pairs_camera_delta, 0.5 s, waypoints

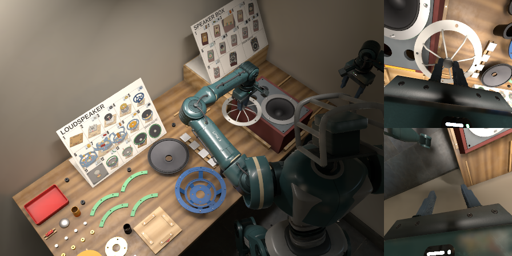R 640 -152 1489, 2 59 80, -55 -67 50, 62. L 218 -97 1585, -1 59 81, -73 55 -40, 23. Base. Camera 1430, 0 -59 -81

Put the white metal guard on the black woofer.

R: position x=+0 y=+0 z=+0 | L: position x=+119 y=-17 z=+12 rotation rx=+0.2 ry=+0.2 rz=-0.1 grip=-23 | base forward=+0 left=+0 turn_left=+0.0
